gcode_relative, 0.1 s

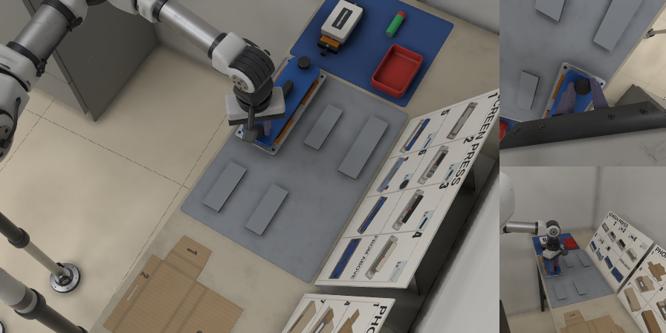R 695 -171 52, 0 0 -100, -88 48 0, 27. Base. Camera 346 -746 1278, 21 38 -90, 81 -59 -6

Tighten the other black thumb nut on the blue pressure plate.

G91 G1 X0.4 Y-0.2 Z0.0 A0.0 B0.0 C-10.0 S17.4
